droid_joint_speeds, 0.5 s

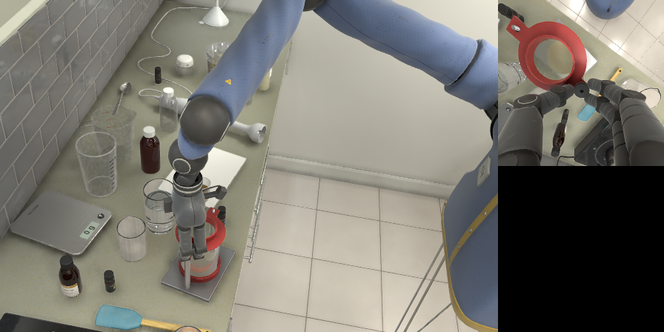R joints 110 7 -111 92 -70 19 55, 761 123 1077, 0 1 -100, -50 87 1, 19, tips 0 -23 176, 15 20 177, -15 17 177. Torso joints 772. Base. Camera 559 892 2022, 8 -75 -66, -98 -18 8

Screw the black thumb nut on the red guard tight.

[0.01, 0.00, 0.00, 0.00, 0.00, 0.00, 0.00, 0.87, 0.000, -0.003, 0.000, 0.000, 0.000, 0.000, 0.000, 0.002, -0.002, 0.000, 0.000, 0.000, 0.000]
